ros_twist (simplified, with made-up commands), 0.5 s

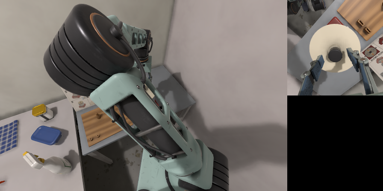R 444 234 253, 0 0 -100, -10 99 0, 69. Base. Camera -8 147 769, 58 10 -81, 17 -99 0

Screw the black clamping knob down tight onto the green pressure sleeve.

twist: {linear: {x: 0.000, y: -0.001, z: 0.170}, angular: {x: 0.00, y: 0.00, z: 0.00}}
gripper: {position: 0.069}
cmd_vel: {linear: {x: 0.000, y: 0.000}, angular: {z: 0.000}}
